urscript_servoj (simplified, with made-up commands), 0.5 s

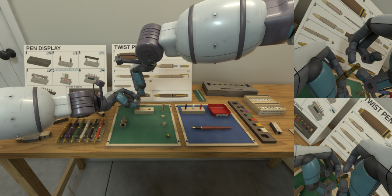R joints 150 27 -111 101 75 -58 66, 806 36 108, 0 -2 -100, 96 27 -1, 8, tips 24 38 134, 27 78 135, 9 54 93. L joints 123 53 -101 110 35 -16 132, 809 33 55, 8 -91 -40, -99 -13 10, 0, tips 24 -43 133, 27 -71 136, 9 -56 79. Torso joints 276. Base. Head 0 32. Camera 269 -1 420, 84 0 -54, 0 -100 0
right: servoj([2.6183, 0.4713, -1.9440, 1.7693, 1.3055, -1.0152, 1.1434])
right: rq_move(239)
right: set_thumb([0.024, 0.038, 0.134])
right: set_index([0.027, 0.078, 0.135])
right: set_middle([0.009, 0.054, 0.093])
left: servoj([2.1460, 0.9301, -1.7585, 1.9203, 0.6138, -0.2794, 2.2978])
left: rq_move(254)
left: set_thumb([0.024, -0.043, 0.133])
left: set_index([0.027, -0.071, 0.136])
left: set_middle([0.009, -0.056, 0.079])
set_torso([0.276])
set_base([0.000, 0.000, 0.0000])
set_head([0.0035, 0.5643])

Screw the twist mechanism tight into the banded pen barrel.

right: servoj([2.4481, 0.5596, -1.7601, 1.6373, 1.7284, -0.8581, 0.0766])
right: set_middle([0.009, 0.054, 0.092])
left: servoj([2.1465, 0.9296, -1.7625, 1.9199, 0.6172, -0.2795, 2.2972])
left: rq_move(255)
left: set_thumb([0.028, -0.060, 0.125])
left: set_index([0.032, -0.051, 0.121])
left: set_middle([0.009, -0.056, 0.080])
set_torso([0.277])
set_base([0.000, 0.000, -0.0002])
set_head([0.0031, 0.5654])
